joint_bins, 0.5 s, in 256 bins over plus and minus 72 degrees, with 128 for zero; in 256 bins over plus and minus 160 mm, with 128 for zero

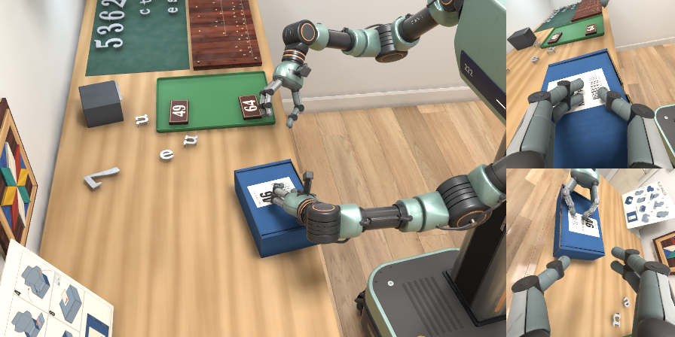R joints 9 37 108 79 -72 -1, 542 -228 997, 45 70 -56, 80 -3 60, 60, tips 0 -39 146, 12 38 147, -12 38 147. L joints 29 -9 67 54 -88 -10, 575 -41 911, 3 -88 -47, -95 12 -28, 20, tips 0 19 145, 12 -18 146, -12 -18 146. Torso joints 728. Base. Camera 924 905 1957, -19 -69 -69, -96 27 0

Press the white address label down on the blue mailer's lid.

128 128 129 128 128 128 122 128 128 128 128 128 128 128 128 128 123 143 156 143 112 145 101 128 140 128 128 116 128 128 116 128 128 128 128 128
